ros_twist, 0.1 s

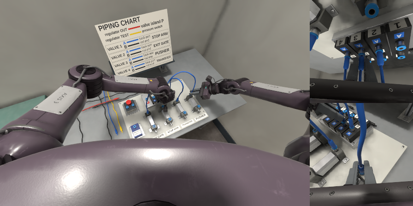R 541 -254 919, 26 69 -67, 94 -35 0, 11. L 543 -68 924, 64 -5 -77, 9 100 1, 11. Base. Head 0 62. Camera 119 -3 1564, 47 0 -88, 0 -100 0

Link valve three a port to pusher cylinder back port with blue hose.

right_twist: {linear: {x: 0.000, y: 0.000, z: 0.000}, angular: {x: 0.00, y: 0.00, z: 0.00}}
right_gripper: {position: 0.000}
left_twist: {linear: {x: -0.001, y: 0.000, z: -0.026}, angular: {x: 0.00, y: 0.00, z: 0.00}}
left_gripper: {position: 0.000}
cmd_vel: {linear: {x: 0.000, y: 0.000}, angular: {z: 0.00}}
head: {pan: 0.00, tilt: 0.00}
